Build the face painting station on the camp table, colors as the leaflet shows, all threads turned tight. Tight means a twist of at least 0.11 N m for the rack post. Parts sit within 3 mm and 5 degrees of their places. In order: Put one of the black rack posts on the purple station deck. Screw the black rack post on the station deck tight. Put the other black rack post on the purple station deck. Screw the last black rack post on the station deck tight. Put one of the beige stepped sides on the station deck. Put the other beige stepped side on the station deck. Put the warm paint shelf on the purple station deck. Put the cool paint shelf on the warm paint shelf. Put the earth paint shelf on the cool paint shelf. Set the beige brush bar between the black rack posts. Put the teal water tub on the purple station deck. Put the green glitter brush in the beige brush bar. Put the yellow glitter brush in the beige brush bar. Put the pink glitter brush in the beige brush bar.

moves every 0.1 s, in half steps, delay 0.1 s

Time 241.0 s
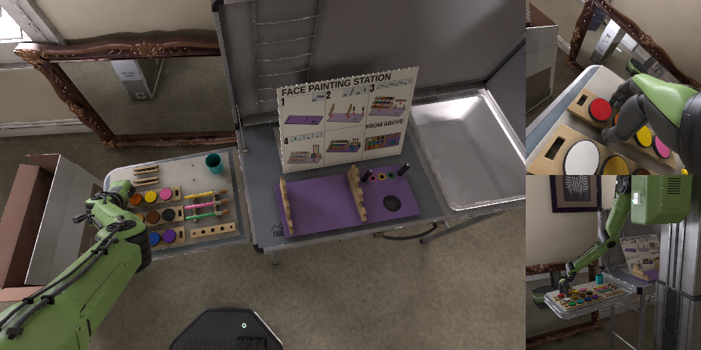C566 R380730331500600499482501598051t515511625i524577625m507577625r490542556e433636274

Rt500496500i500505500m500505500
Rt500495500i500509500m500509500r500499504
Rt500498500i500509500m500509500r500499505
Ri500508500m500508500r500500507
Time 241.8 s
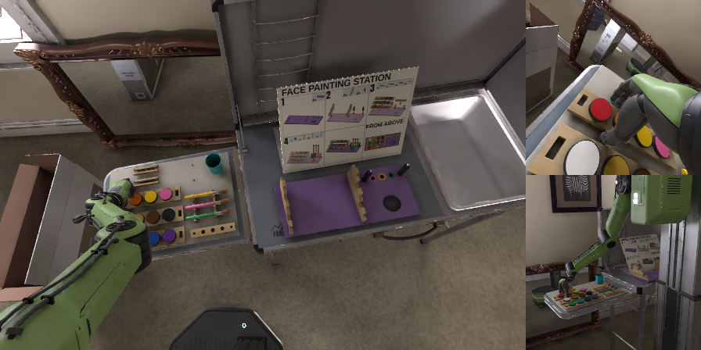C566 R380730331500600499482501598067t514507625i524589625m506589625r490540565e433636274

R503478501503500501500i500497500m500500501
R510472501504500500500m501497501
R523472503504500500500m501496500
R534480503504500500500
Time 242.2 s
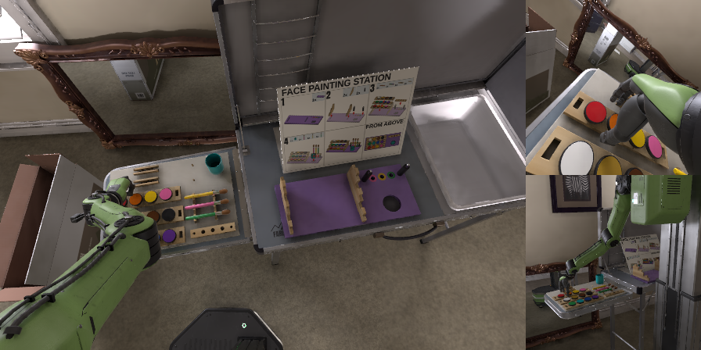C566 R382726331500600502482498598065t514507625i524586625m506588626r490540566e438635276

R545488506
R548492506503500501500
R540496504501498502500
R525496504
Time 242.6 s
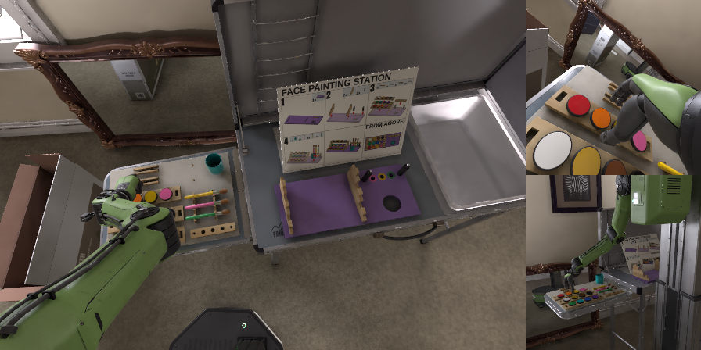C566 R391723333500600504482496598064t514507625i524586625m507586625r490540566e448632279

R512498500
hold
hold
hold
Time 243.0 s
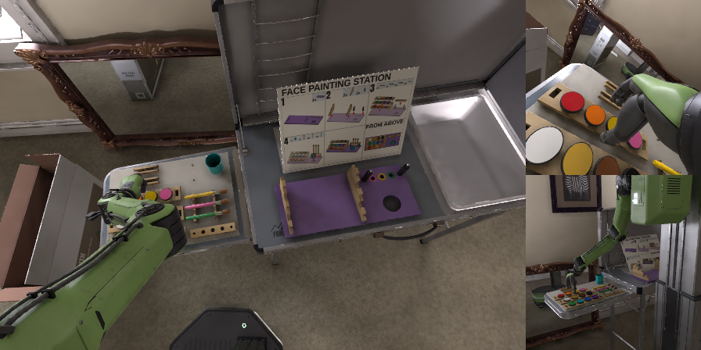C566 R393723333499600504481496598064t514507625i524586625m507586625r490540566e451630280

R500506500
R502512499
R502522499497500499500
R500528500497500499500
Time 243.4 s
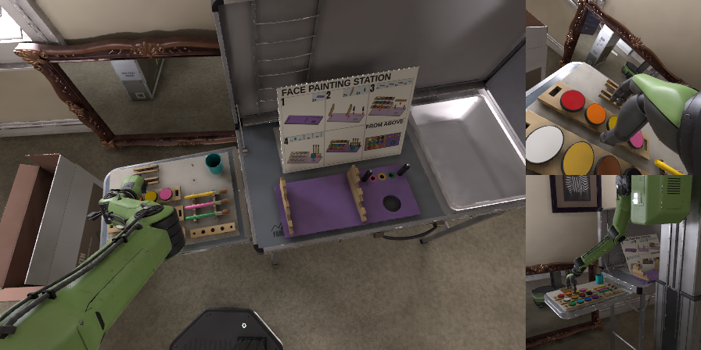C566 R393724333499600504481496598064t514507625i524586625m507586625r490540566e450631280

R500528500497500499500
R500524500497500499500
R500516500
R498508501
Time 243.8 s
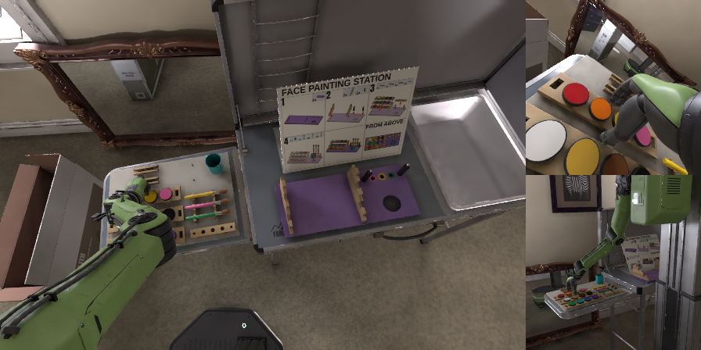C566 R393730333500600501481499598064t514507625i524586625m507586625r490540566e446634277

R500502500500500500500
R502502499t501501500
hold
hold
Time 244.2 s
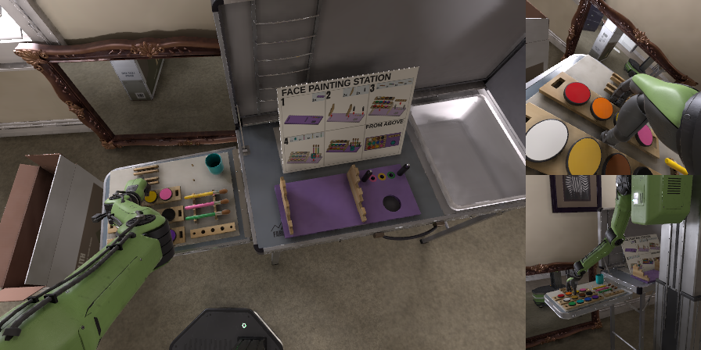C566 R393730332500600501481499598063t514508624i524586625m507586625r490540566e444634276

Rt501504500i500496500m500496500
Rt501505500i500495500m500495500
Ri500495500
Rt501505500i500495500m500495500
Ri499500500
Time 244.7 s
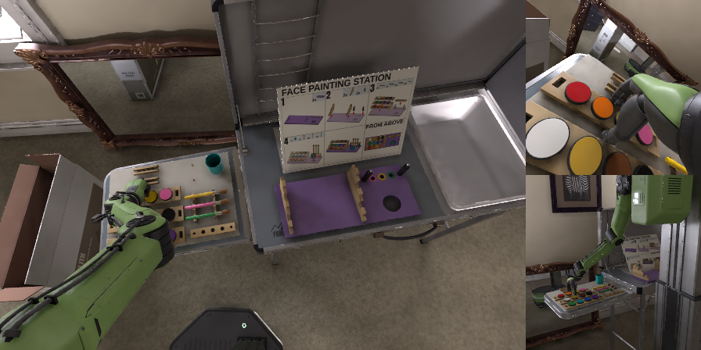C566 R393730332500600501481499598058t514510624i524583625m507583625r490540566e445634276

Ri500501500m500495500
Rm500495500
Rm499500500
Rt501506500
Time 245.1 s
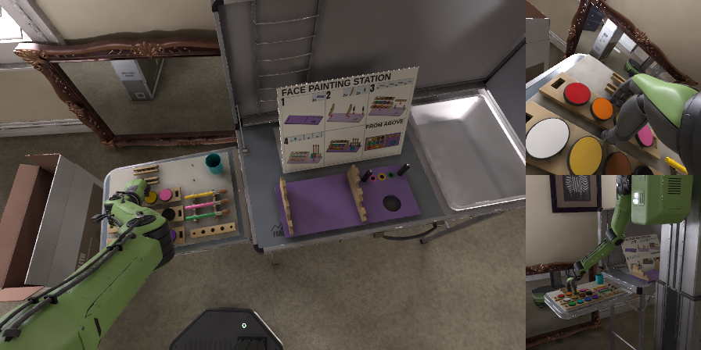C566 R393730332500600501481499598056t514510624i524582625m507579625r490540566e445634276

Rt501505500i500498500m500498500
Rt502514499i499493499m500493499r500500498
Rt503522497i499489499m500489498r500500497
Rt503525497i499490499m500489498
R501496509t503526496i499491499m500489498r500500497
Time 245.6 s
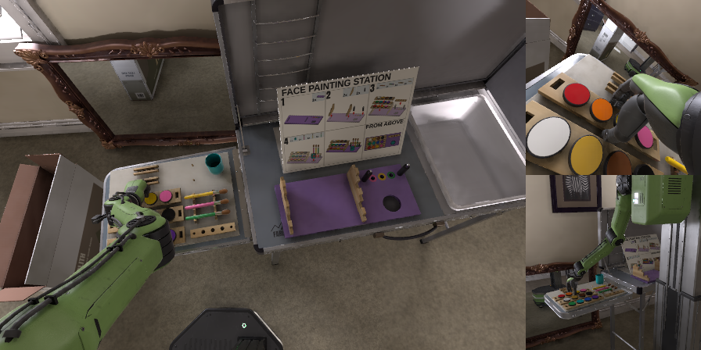C566 R393731331500600501481499598049t513513624i523577625m506576625r490540563e445634276

R500492512r500500497
R501482513503500501500t503525496i499490499m499487497
R502470511504500500500r500501497
R500456504505500501500
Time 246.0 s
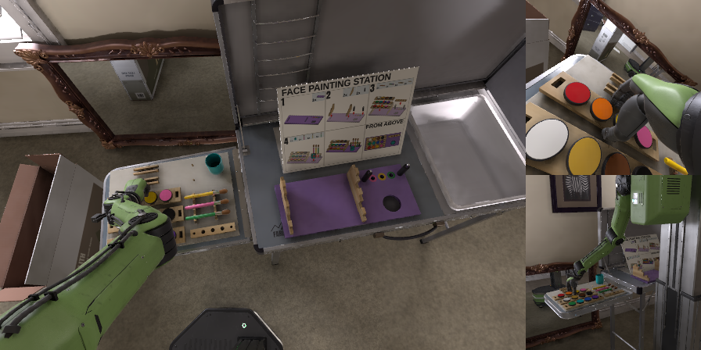C566 R393729332500600501481499598048t514515624i523577625m506577625r490540560e446634277

R502452499507500503500
R502458499t501524495i500489498r500501498
R499472498503500501500
R497486499
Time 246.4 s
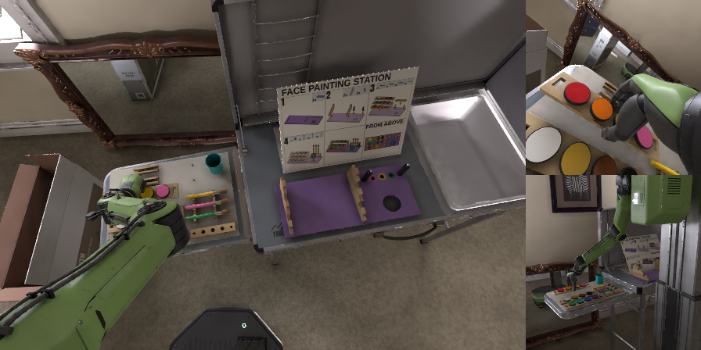C566 R393720333498600505481495598048t515515624i523577625m506577625r490542558e452629281

Rm500487496r500501499
R501498497
hold
R500496500500500500500
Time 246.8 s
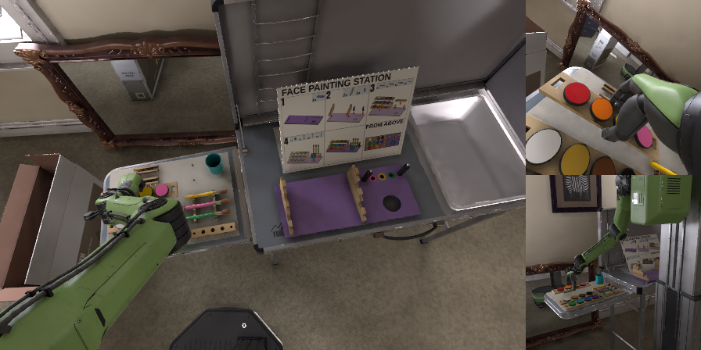C566 R393719333498600506481494598048t514514624i524577625m506577625r490543556e453628282

R504486507503500501500
R508472514504498500500
R516446523511494498500
R519426524512490497500
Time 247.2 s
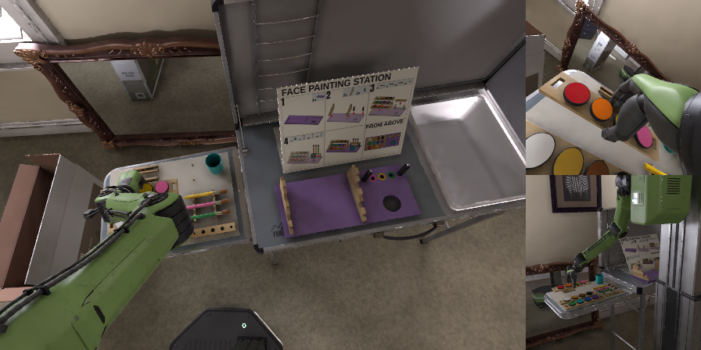C566 R394715335498600508480492598048t514514624i524577625m506577625r490543556e455625284

R516412511514486496500
R509410492511482496500
R504418463508476493500
R505432439501474490500
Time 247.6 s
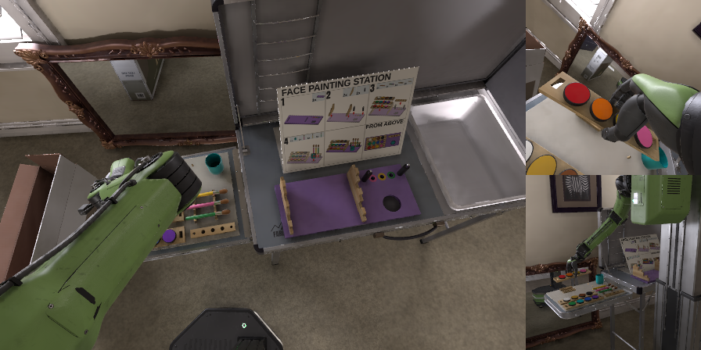C566 R397697337500599517469484594048t514514624i524577625m506577625r490543556e460608295

R510454419497476488500
R514468417495480487500
R516482432494486490500
R514492452494490494500
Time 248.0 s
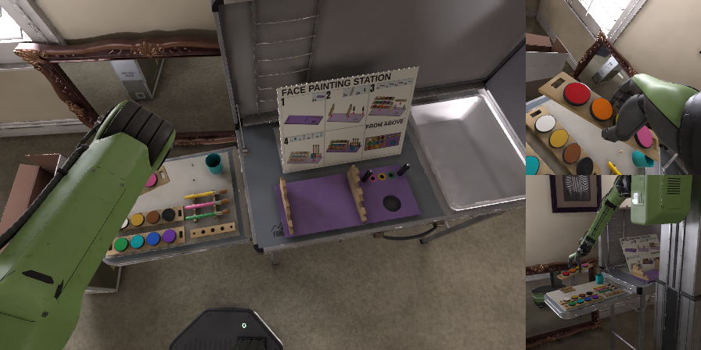C566 R399688321504599516453488587048t514514624i524577625m506577625r490543556e455587305

R511498475
R507500491
hold
R502500499499500498500
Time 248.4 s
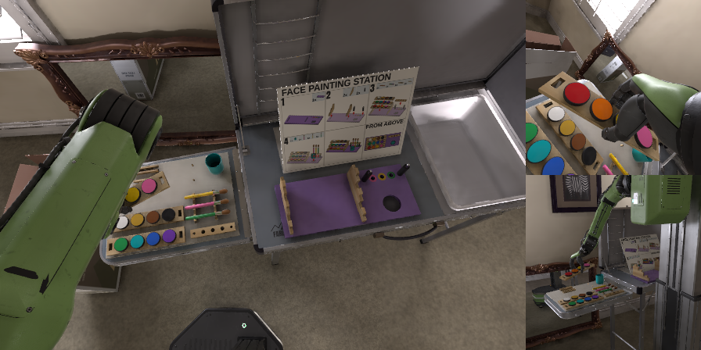C566 R400687317506599514450491586048t514514624i524577625m506577625r490543556e451583306

hold
Rt500524495
R502500499500500500500
B495500497
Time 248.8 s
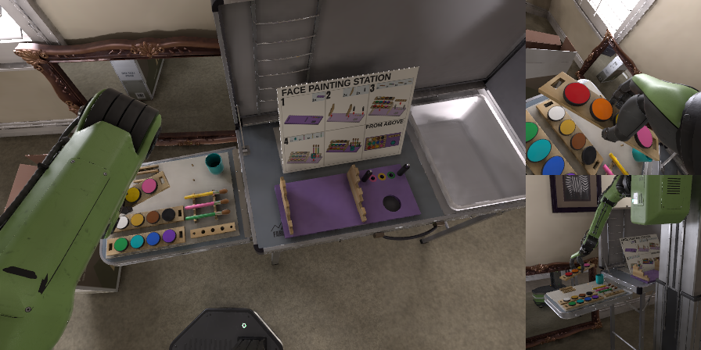C566 R400687316506599514450491586048t514514624i524577625m506577625r490543556e451583307

B486500492
B474500485
B464501479
B455501473
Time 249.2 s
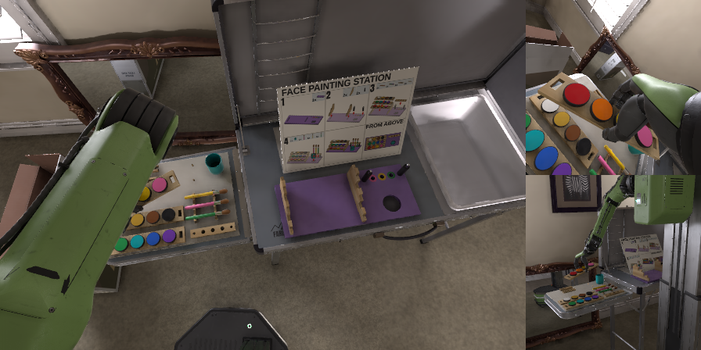C566 R410688318507599513452492588048t513514624i524577625m506577625r490543556e459583307

B447501470
B440502467
B435502462
R504498500 B431503460
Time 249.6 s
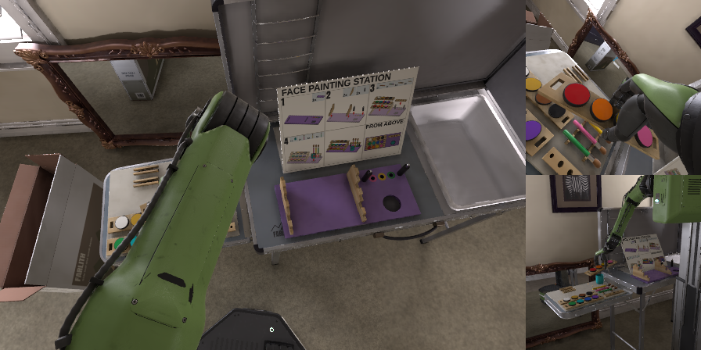C566 R446688320508599513461492592048t513514624i524577625m506577625r490543556e490583305

B429503459
Rt503524495 B428503459
B430503461
B432502462
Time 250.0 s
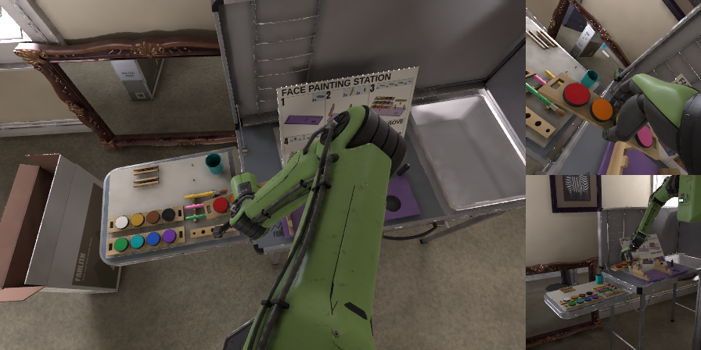C566 R492688319509599512472491596048t513514624i524577625m506577625r490543556e533583298

B438502465
B443502468
B451502471
B459501478
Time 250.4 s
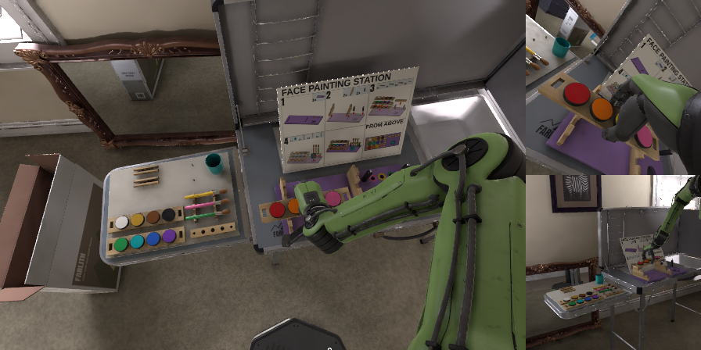C566 R531687312510599511482491598048t514514624i524577625m506577625r490543556e571583288

R496498498 B469501484
R492500498 B479500489
B490500495
hold
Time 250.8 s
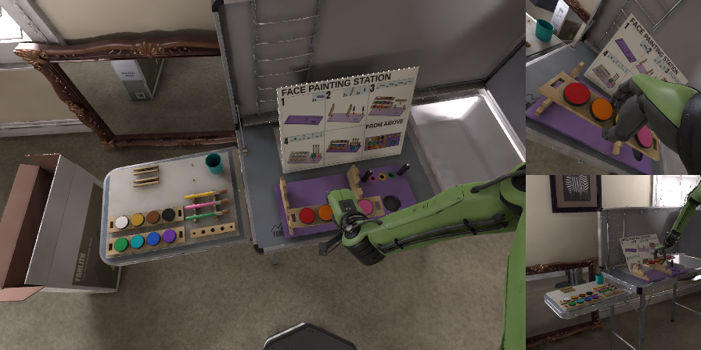C566 R548687308510599510486491599048t514514624i524577625m506577625r490543556e591583280

R497500502
hold
hold
hold
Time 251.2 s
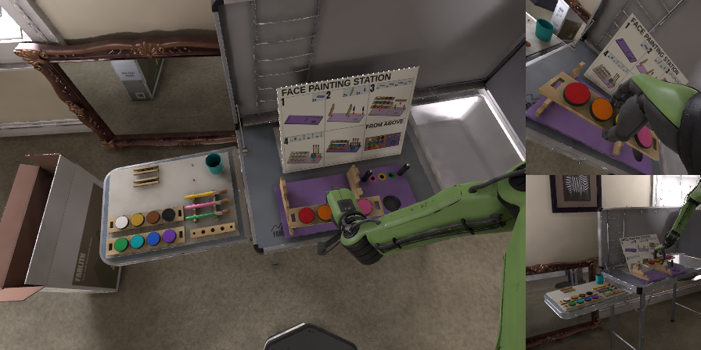C566 R547687308511599510486491599048t514514624i524577625m506577625r490543556e591583280

R503512505497500502500 B500500500
R501530513494498506500
R500554519490496511500
R499568514488492514500
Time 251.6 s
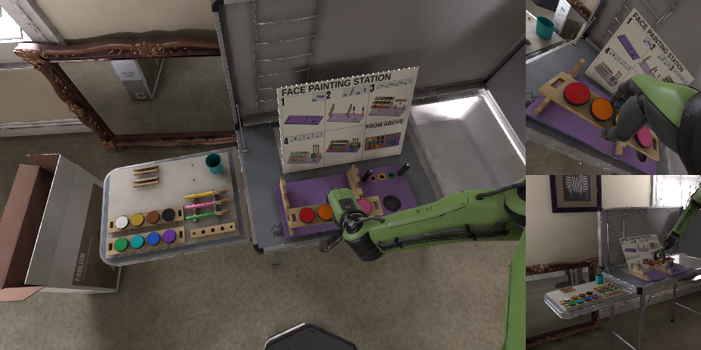C566 R548692310508599507485494599048t514514624i524577625m506577625r490543556e595587277

R497566507489492513500
R494552501493494509500
R491534501
R494518501
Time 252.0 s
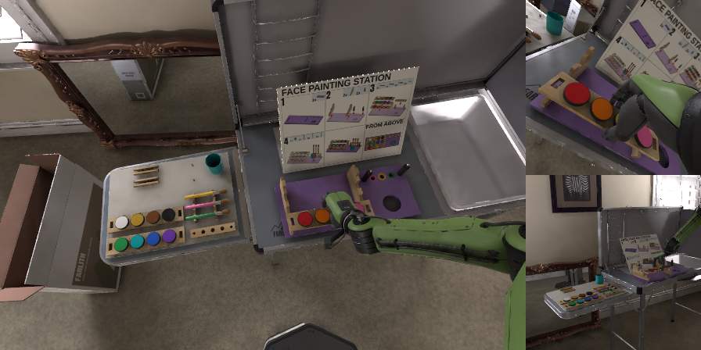C566 R548704311500600501481499598048t514514624i524577625m506577625r490543556e600603265

R496506500
hold
hold
R500498500
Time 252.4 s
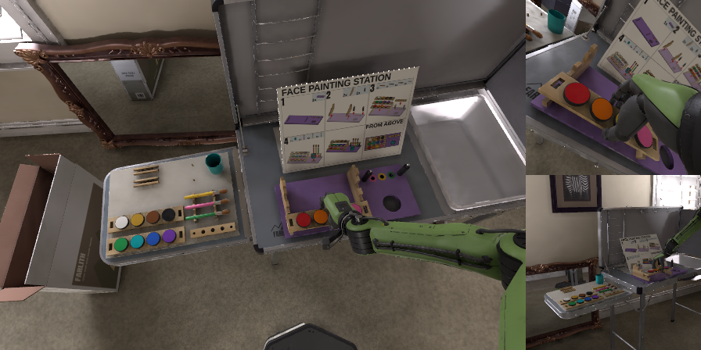C566 R547706311500600501481499598048t514514624i524577625m506577625r490543556e600607263

hold
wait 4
R500496500
hold
hold
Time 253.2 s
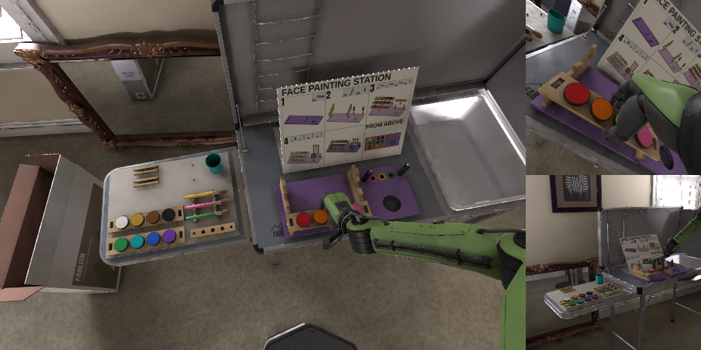C566 R547706311500600501481499598048t514514624i524577625m506577625r490543556e600607263

hold
R499500498
R499502498
R500504500
R500506500
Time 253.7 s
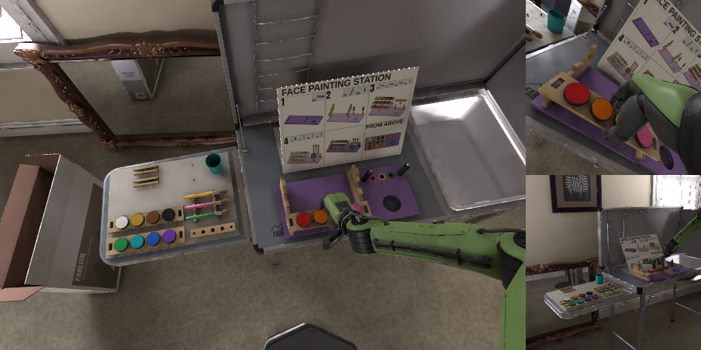C566 R547706311500600501481499598048t514514624i524577625m506577625r490543556e600607263

R499506498498500501500
R499506498
R500506500
R500508500500500500500
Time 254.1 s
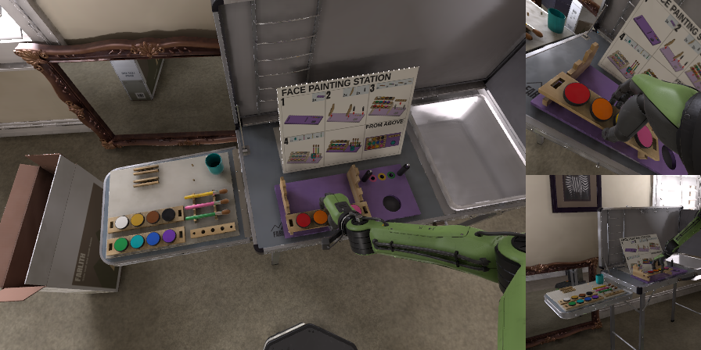C566 R547708311500600501481499598048t514514624i524577625m506577625r490543556e600609262

R498508501
R499510498
R500508500
R500508500
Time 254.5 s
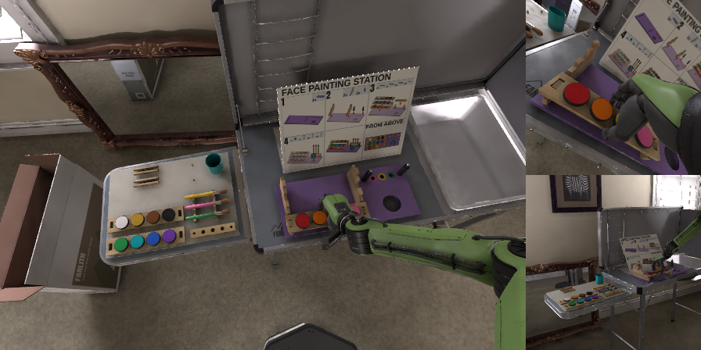C566 R547710311500600501481499598048t514514624i524577625m506577625r490543556e600611260

R499506498t501524495i498489498m500487496
R499506498
hold
hold
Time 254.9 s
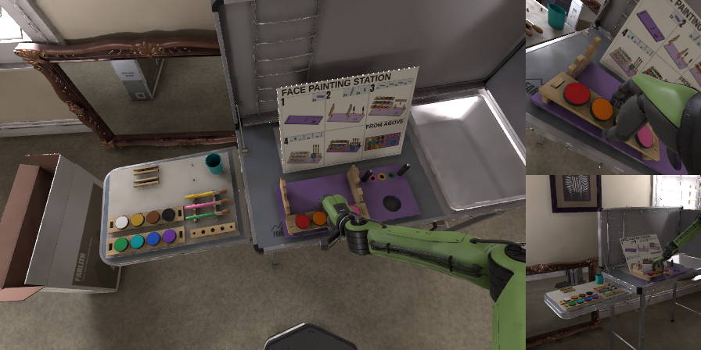C566 R547711311500600501481499598047t514514624i523577625m507576625r490543556e599613259

R500500500
hold
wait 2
R500498500
hold
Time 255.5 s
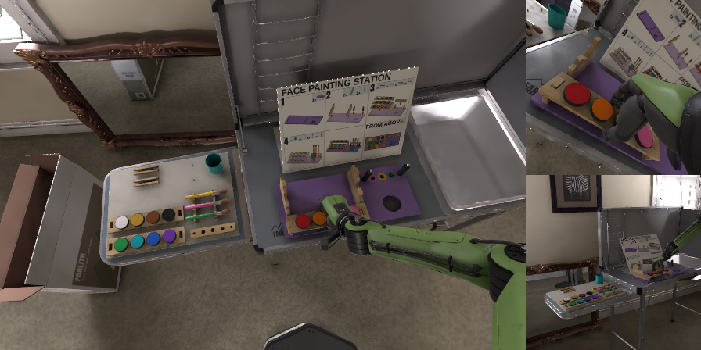C566 R547711311500600501481499598048t513514624i523577625m507576625r490543556e599613259

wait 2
Rt501523496i500491499m500488497
R499500498t501511499i500496500m500494499
Rt500499500i499500500m499500500
Rt500498500i499501500m500501500
Rt500497500i500503500m500503500
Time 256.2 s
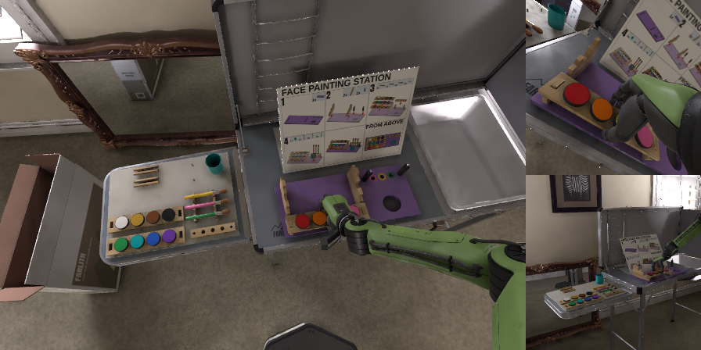C566 R547711311500600501481499598050t513512624i523578625m506577625r490543556e599613259

Rt500497500i500504500m500504500
Rt501494500i500507500m500508500r500499503
Rt501496500i501506500r500499505
Rt501498500r500499505
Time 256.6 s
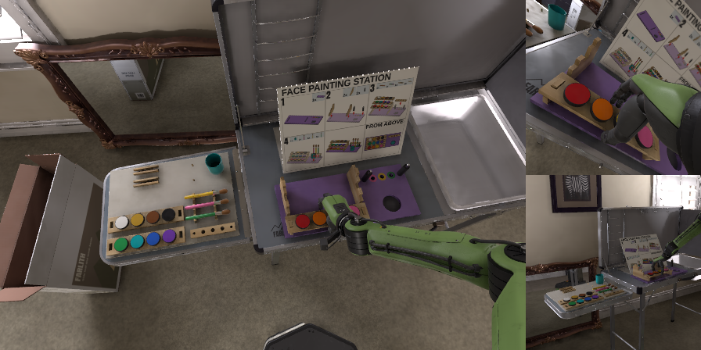C566 R547711311500600501481499598061t514508624i523584625m506584625r490542558e599613259

Rr500499505
Rr500499505
R500496500r500499504
R500490500
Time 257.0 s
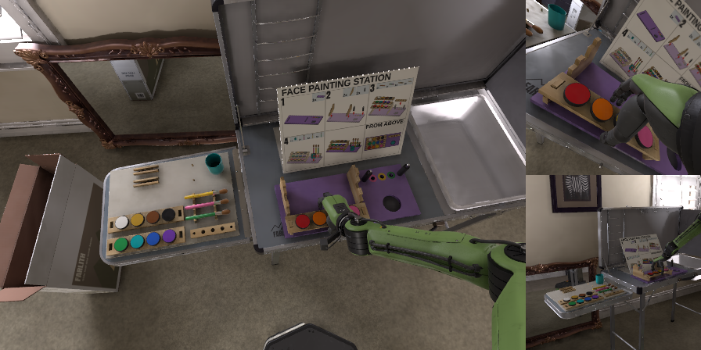C566 R547711311500600501481499598064t514507624i524586625m506586625r490541565e599613259

R502472503
R505448504
R505432504
R503430501499502498500
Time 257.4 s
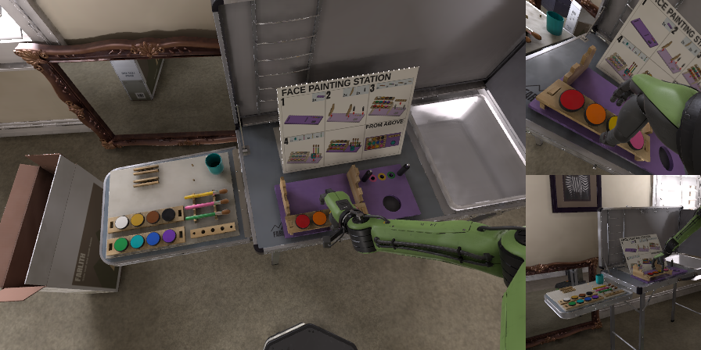C566 R547703312500600501481499598064t514507624i524586625m506586625r490540566e600606264

R510448497499508498500
R524468493500516496500
R546490491504524495500
R566504489508532493500
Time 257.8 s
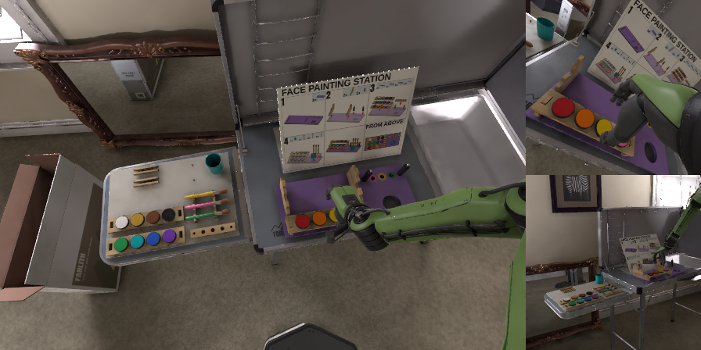C566 R550694312502600502488499599064t514507624i524586625m506586625r490540566e595587277

R581512487509538495500
R583512483510538494500
R584510480511538491500
R582510474511538491500
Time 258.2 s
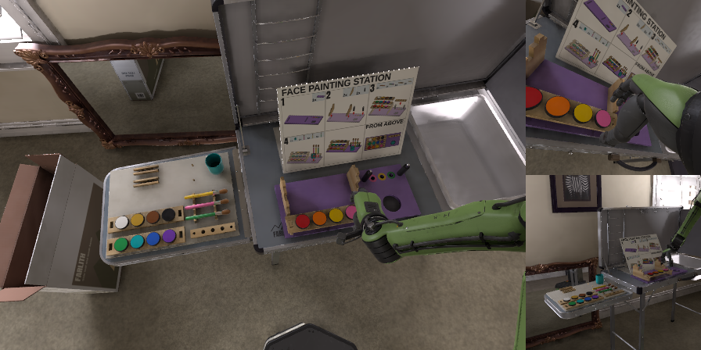C566 R566696309507600507514492599064t514507624i524586625m506586625r490540566e599589273

R582510470511538491500
R582508465510538489500
R581506461512536488500
R581504456512536488500
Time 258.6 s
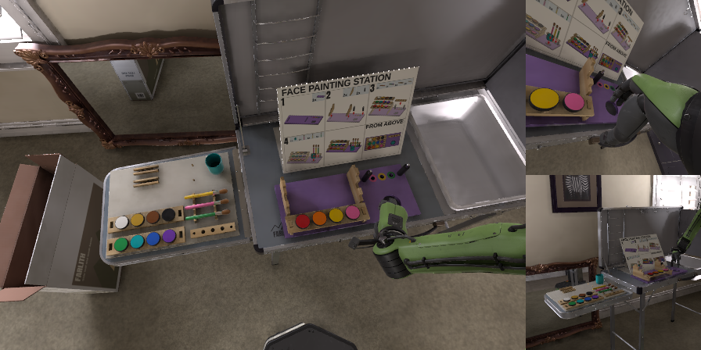C566 R584698303516598512539483590064t514507624i524586625m506586625r490540566e606594265

R581502452512536488500
R577500449511536487500
R565498452509530488500
R547498462508522490500
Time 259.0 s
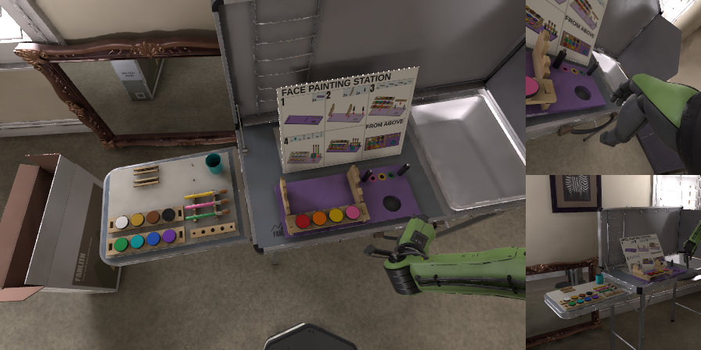C566 R600698293527595514559472576064t514507624i524586625m506586625r490540566e612598256

R526498477504514495500
R511500491502506496500
hold
hold
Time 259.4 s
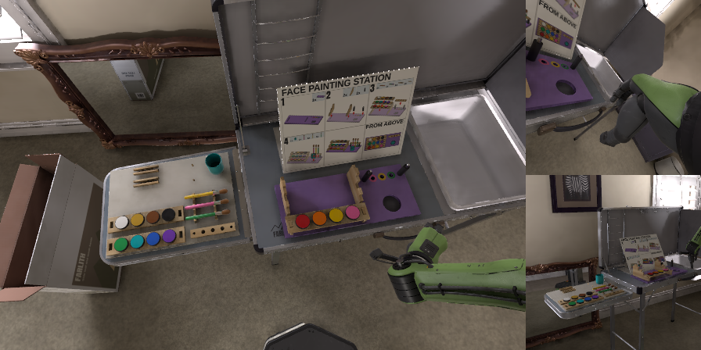C566 R606698289532594514564468570064t514507624i524586625m506586625r490540566e614600252

hold
R499500498 B503500503
B511500511
B523500523
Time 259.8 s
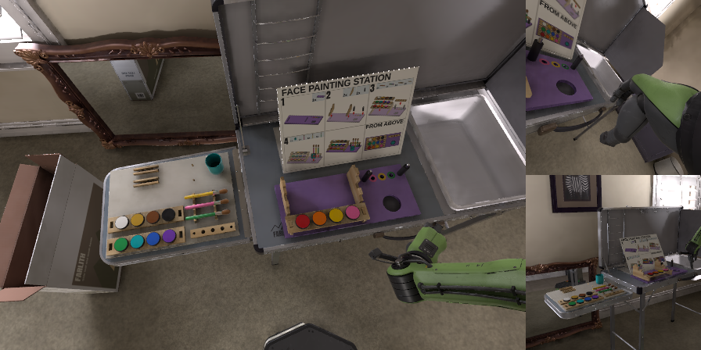C566 R605698290532594514563468570064t514507624i524586625m506586625r490540566e613600252

R492500502 B535501535
B545502546
B553503555
R496498500 B560503560
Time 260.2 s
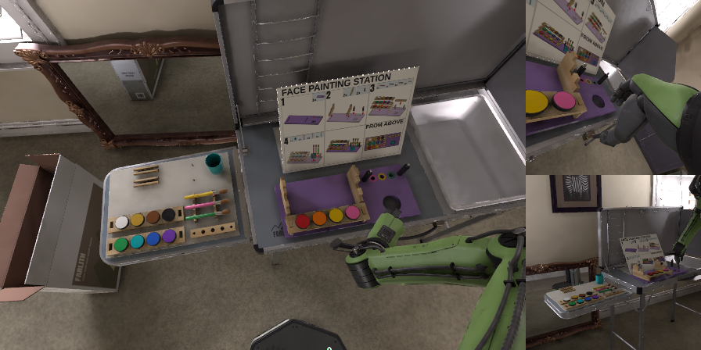C566 R576698300530594518555468577064t514507624i524586625m506586625r490540566e593600262

B566504565
B569504568
R496500498 B571505570
B569504568
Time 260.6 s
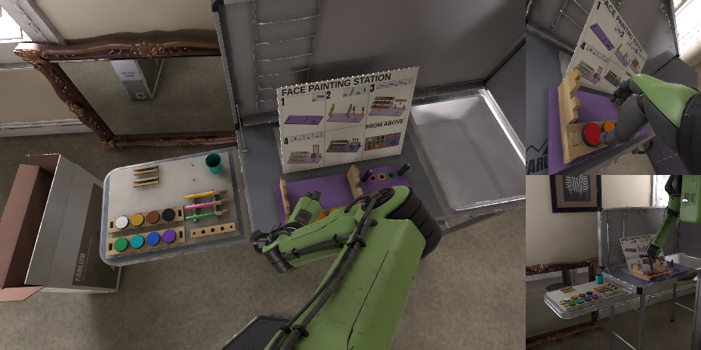C566 R523698311526594523540468586064t514507624i524586625m506586625r490540566e548600277

B565504565
R503498498 B560504559
B553503553
B544502543
